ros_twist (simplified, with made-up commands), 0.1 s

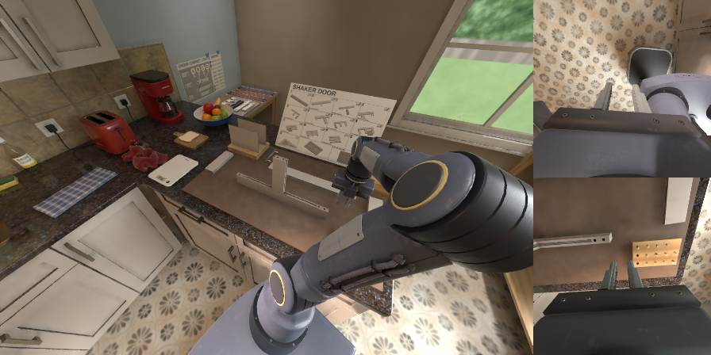R 99 -519 1093, 1 0 -100, -96 -26 -1, 18. L 199 329 1127, 0 0 -100, 0 -100 0, 36. Base. Head -46 45. Camera 26 -59 1593, 49 -51 -70, -72 -69 0

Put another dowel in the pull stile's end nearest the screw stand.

right_twist: {linear: {x: -0.109, y: -0.013, z: -0.198}, angular: {x: 0.00, y: 0.00, z: 0.00}}
right_gripper: {position: 0.018}
left_twist: {linear: {x: 0.000, y: 0.000, z: 0.000}, angular: {x: 0.00, y: 0.00, z: 0.00}}
left_gripper: {position: 0.036}
cmd_vel: {linear: {x: 0.000, y: 0.000}, angular: {z: 0.00}}
head: {pan: 0.00, tilt: 0.00}
